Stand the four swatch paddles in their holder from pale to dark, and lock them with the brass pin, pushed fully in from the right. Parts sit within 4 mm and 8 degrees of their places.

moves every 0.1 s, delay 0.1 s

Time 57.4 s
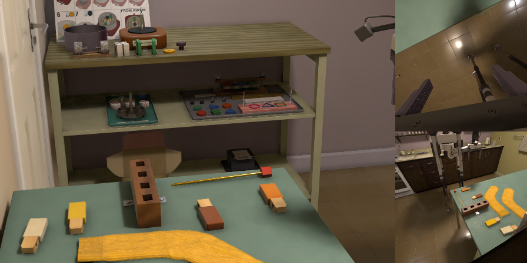C521 R590592501501600500503500600110e667574478

hold
B503498502
B511492507
B523484513
B534476519
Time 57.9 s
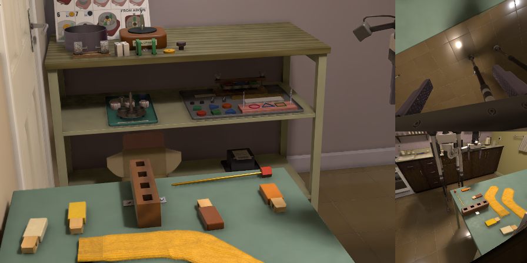C521 R590592501500600500503500600110e666574479

B543470525
B549466529
B552464530
B552464530
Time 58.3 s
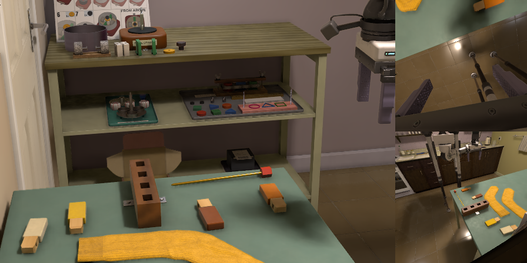C521 R575592507501600500495500600110e655574489

B549466529
B544470526
B536476521
B526482515
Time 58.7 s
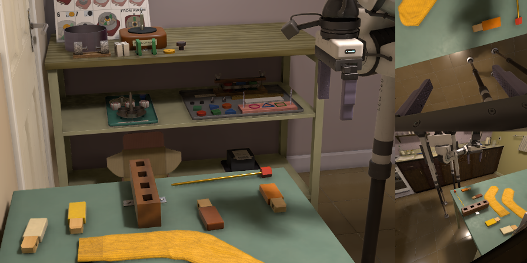C521 R559592511501600500487500599110e641574500

B514490509
hold
hold
hold
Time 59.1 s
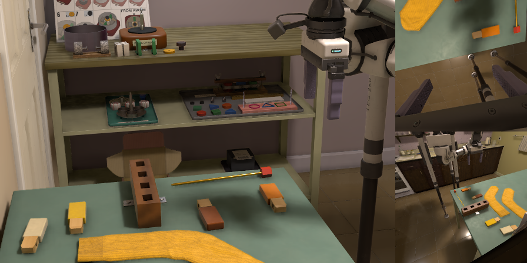C521 R556592512501600500484500599110e635574504

hold
hold
hold
hold
R496501500499499500460e500495500
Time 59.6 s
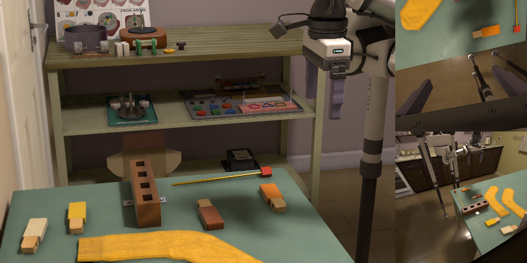C521 R556592512501600500484500599110e635574504

R492501500499497500460e499486501
R485502501498495500460e497476501
R478503501497492500500e493467501
R472505501496490500460e488458502
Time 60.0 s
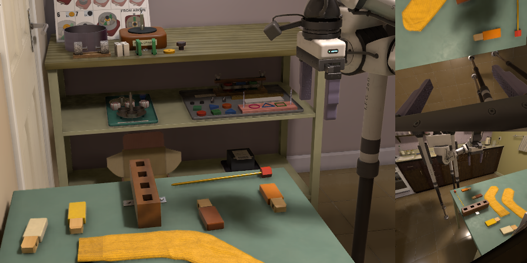C521 R553593512501600499481501598109e635569504

R468505500495489501471e482460500
R467505500495489501500e474471495
R467505501495489501500e470480492
R467506501495489502500e469484492
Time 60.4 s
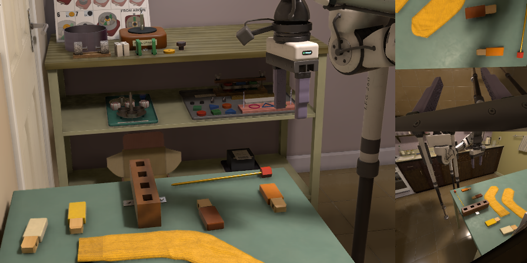C521 R540595513501600492466508593068e627553504

R467506501495488502500
R467505501495488502500
R467505501495489502500
R467505501495489502500e465493494
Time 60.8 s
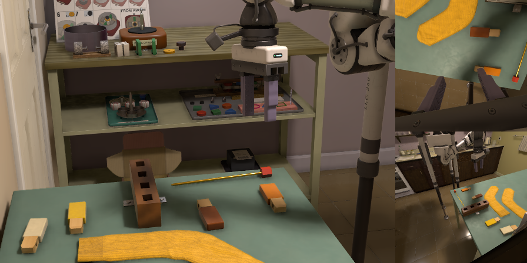C521 R526597513502599484450514585059e613546501

R468505501495489502500e463505490
R468506501495489503500e463506492
R467506501495489503500
R467505501495489503500
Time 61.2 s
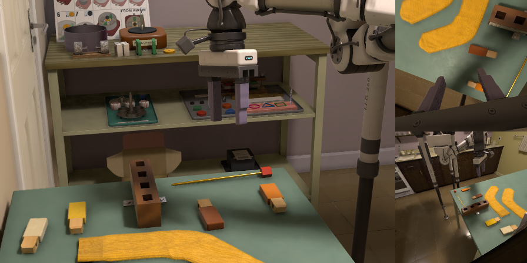C521 R512600514502597477436519575059e597546498

R467505501495489503500
R468505500495489503500e466501500
R468505501495489504500e464513497
R467506501495489504500e464513499
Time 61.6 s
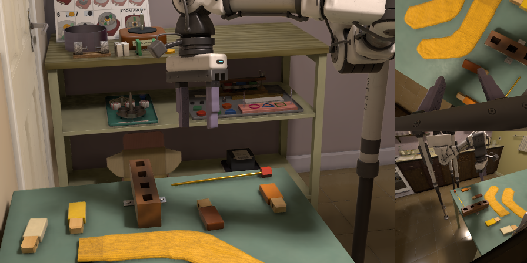C521 R498602514502595470424521562059e581544499

R467506501495489504500
R468505501495490504500
R468505501495490504500
R467506501495490504500
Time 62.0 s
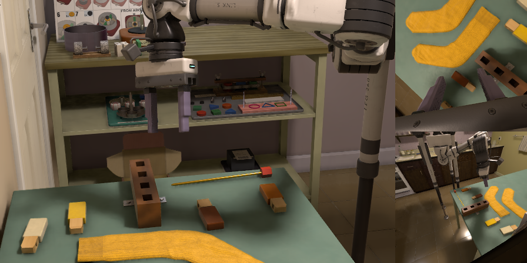C521 R485604515502593464414520547059e566547500

R467506501495489505500
R467505501495489505500
R467506501495490505500
R465510500495490505500
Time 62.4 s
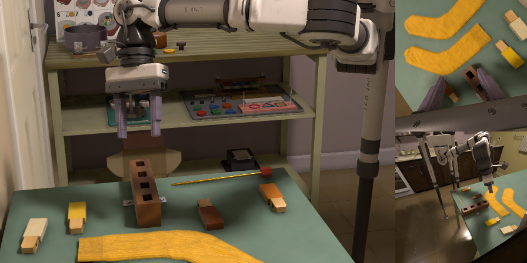C521 R471607516503590457407517531059e552548505

R462515500495490505500
R456524499495490506500
R451533498495490506500
R447540497494491506500
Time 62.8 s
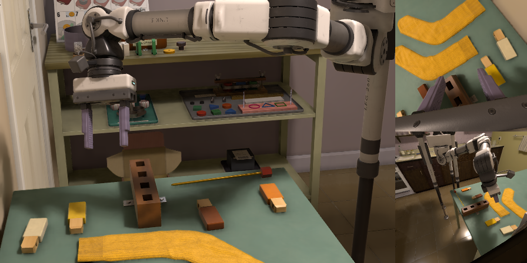C521 R454613516503587451402512516059e537553512

R446542497494491506500
R450540497495492506500
R456536497496493505500
R469526497497495504500
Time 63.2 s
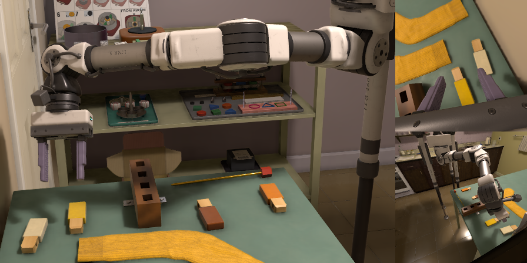C521 R433630515503584445400505502059e518567527

R481517498498497503500
R491508499
hold
hold
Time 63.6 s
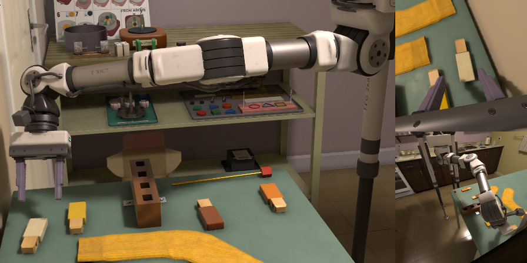C521 R423638514503582443400501496059e510575537

hold
R497508494499500500500
R495518490
R495525488499501499500
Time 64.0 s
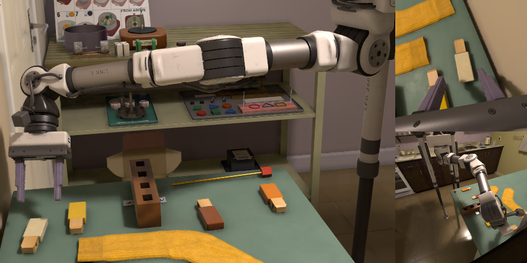C521 R423639514503582442400501496059e510576537

R497525489499501500483
R499520491
R500512494500500500500
R500506497
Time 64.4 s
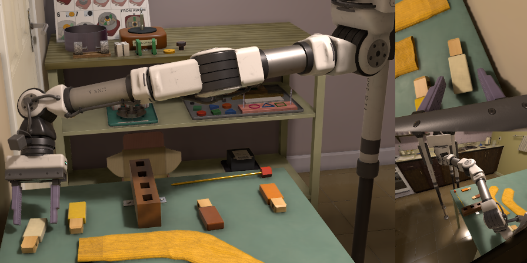C521 R421649509503581441400501497059e508582540

hold
hold
R500499500500500500460
R500499500500500500460
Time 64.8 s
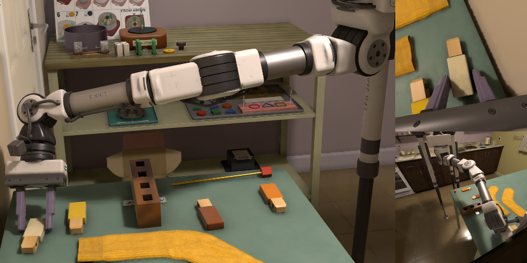C521 R421650508503581441400501497042e508583540

R500500500500500500490
R500500500500500500490
R500500500500500500490
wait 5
R503493501501498503500
R506485501502495508500
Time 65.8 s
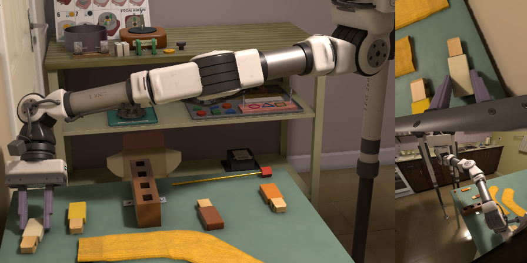C521 R421650509503581442400501497034e508583540

R513473502503491515500
R519465504505487520500
R524464505509484525500
R527469505511481529500
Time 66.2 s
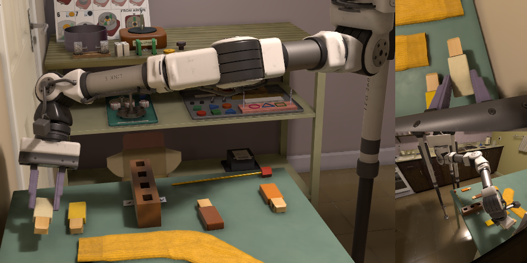C521 R427638510491584446404478482034e518573526

R528476505513480530500
R528481506515480529500
R528484506517480528500
R528485506518480527500
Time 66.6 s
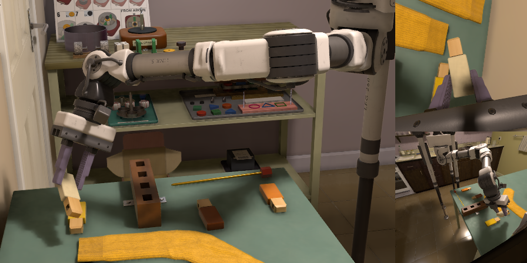C521 R439629512468585457430448450034e539566507

R528485505519480527500
R528484505520481526500e556522477
R528484505522482525500
R528485505523483525500
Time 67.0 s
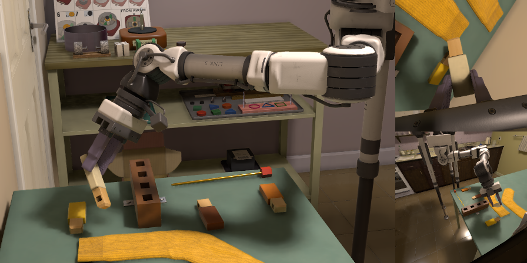C521 R451622514447579469470448420034e562571495

R531487505524483524500
R534490506525484522500
R535494506524487520500
R533498506521489517500
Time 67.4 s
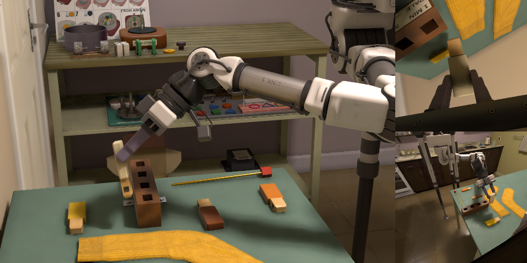C521 R465617517428567481504477403034e586587491

R526500505516492512500
R516501503510496507500
R507502502
R502501501501500501500
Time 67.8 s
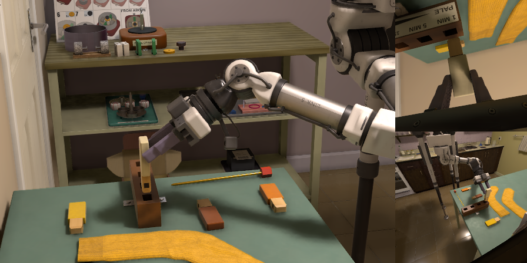C521 R474616518420558486516499401034e603603495

hold
hold
R500504501
R500508502499500500500
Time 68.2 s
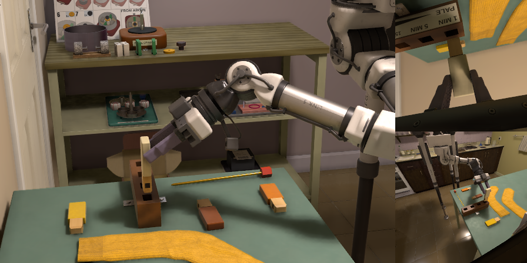C521 R474616519419558486516499401034e604604495

R500509501
R500509500
R500509500
R500509500
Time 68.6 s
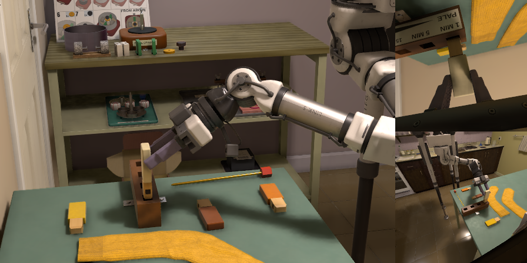C521 R474620519419557486516498401034e604607496

R500511500
R500514500
R500514500
R500512500
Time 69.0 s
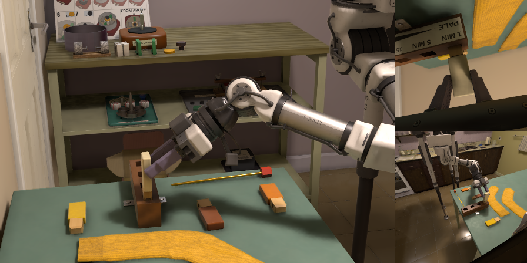C521 R474625519419557486516498401034e605610497

R500509500
R500506500
R500503500
hold
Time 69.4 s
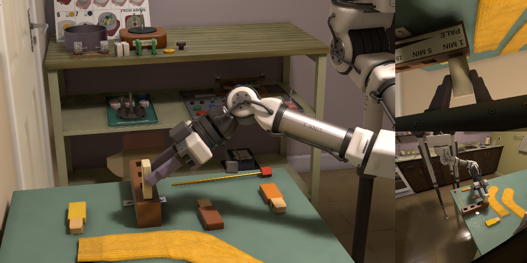C521 R474629519419557486516498401034e606613498

hold
R500500500500500500510
hold
hold
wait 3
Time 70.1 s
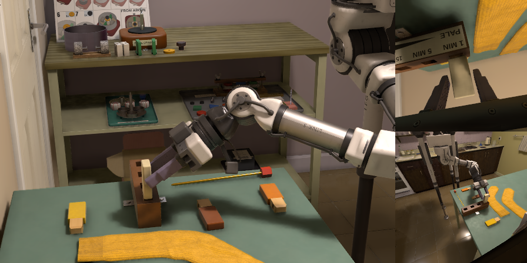C521 R474629519419557486516498401044e606613498

hold
hold
hold
hold
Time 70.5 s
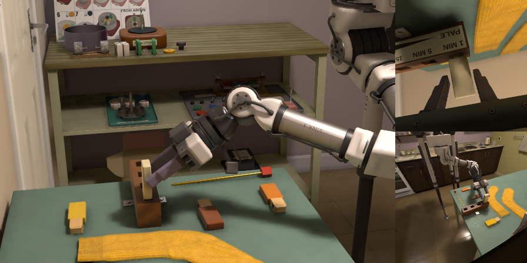C521 R474629519419557486516498401044e606613498

hold
hold
hold
R500495500
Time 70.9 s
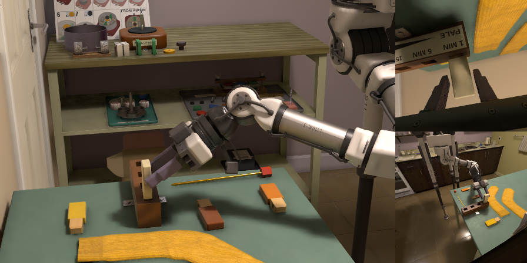C521 R474629519419557486516498401044e606613498

R500489500e498489496
R499481501499501499500
R498477501498501498500
R495481502493503494500
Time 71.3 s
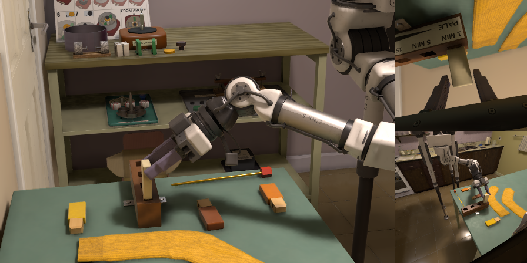C521 R474623519420558486515497401044e605609497

R491489503488505490515
R485498505482509484500
R481505507477512479500
R479509508475515476500
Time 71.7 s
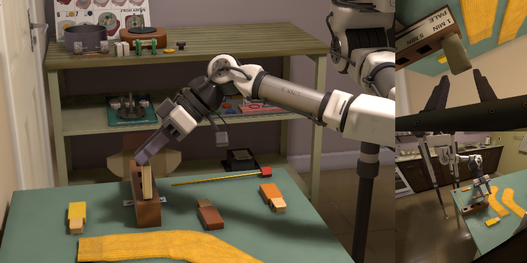C521 R470620521429568480503475403046e594594492

R479509508476516475500
R479509508478517474500
R479509508479518473500
R479509508480518472500
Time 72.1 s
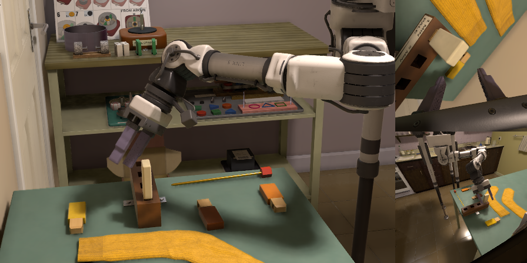C521 R462623523448580470472450418059e569573493

R479509508482519471500
R479509508484519470500
R479509507485520469500
R477512507487520469500
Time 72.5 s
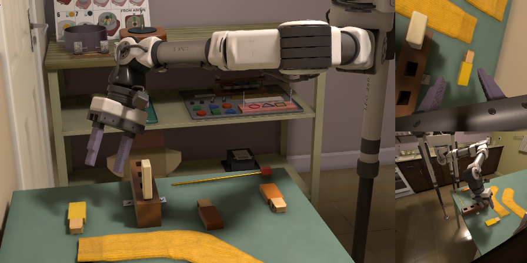C521 R453627527473586457431452446059e545562504

R476515507489520469500
R475519506492518471500
R476521504494515475500
R482517502496510482500
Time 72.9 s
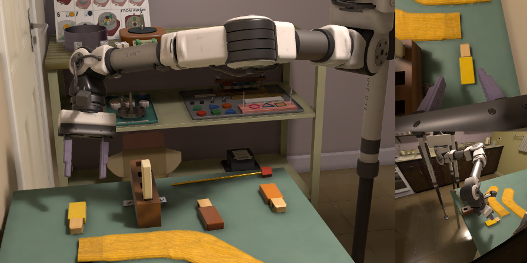C521 R442634530501584446403487478059e523563522

R488511501497507489500
R495505499499504495500
hold
R500500499
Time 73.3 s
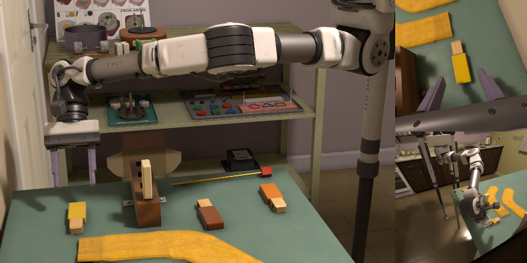C521 R438638530509581442401501487059e514568532

hold
R500501500
R500509496
R501517492500499500500
R502523490
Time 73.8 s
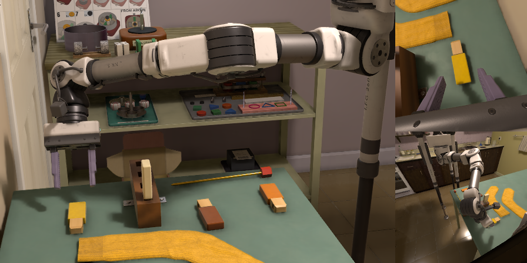C521 R437639530508581442401501487059e514569531

R502523490500500500483
R502518492
R501512495
R501506498
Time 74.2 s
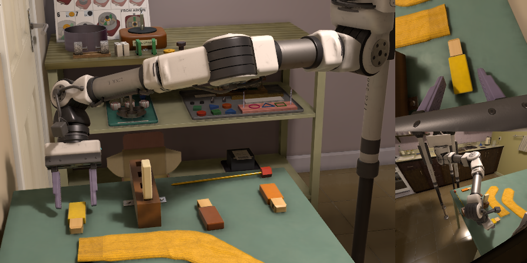C521 R438648525509581442401501486057e514573530

R500502499
hold
R500500500500500500460
R500500501500500500460
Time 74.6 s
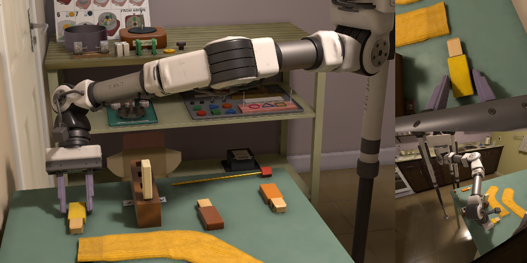C521 R438650525508581442401501486042e515574530

R500500501500500500490
R500500500500500500490
R500500500500500500490
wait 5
R500493500
R500485500
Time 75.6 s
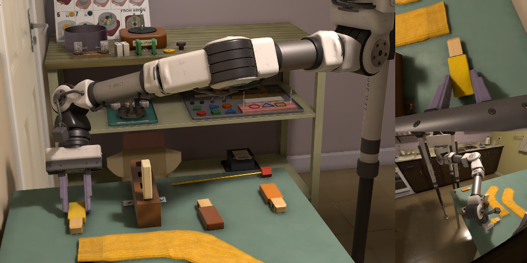C521 R438650525509581442401501486034e514574530

R500472500
R500463500
R500456500
R500458500
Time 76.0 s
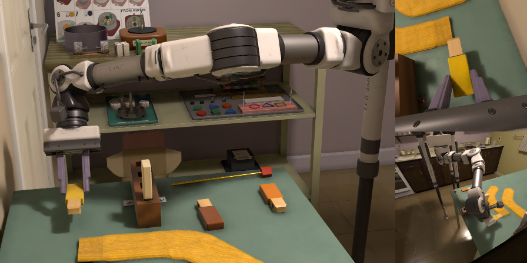C521 R438637525508581442401501486034e516568529

R501468500
R500480500
R500490500
hold
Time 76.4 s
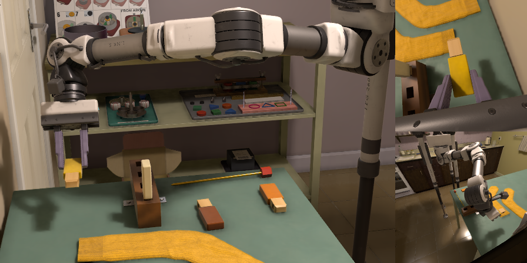C521 R438625525509581442401501486034e517561529

hold
hold
B497498500
B489493500
B477485500
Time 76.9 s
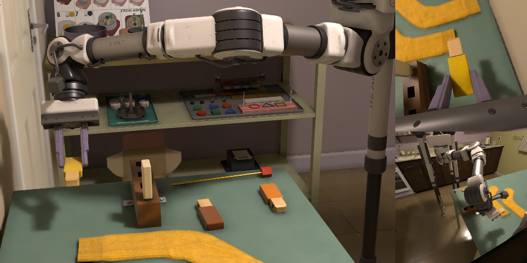C521 R439625525509581442401501486034e518561530

R501498501 B466477500
B457471500
B451467499
B447466499
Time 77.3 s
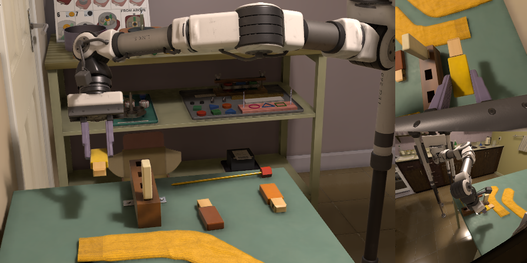C521 R452625538509581442401501486034e529561540

B448466500
B452468500
B459472500
B468478500
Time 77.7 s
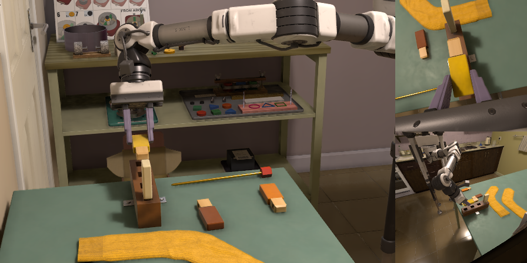C521 R471625556508581442401501486034e548561558

B479486500
B491494500
hold
hold
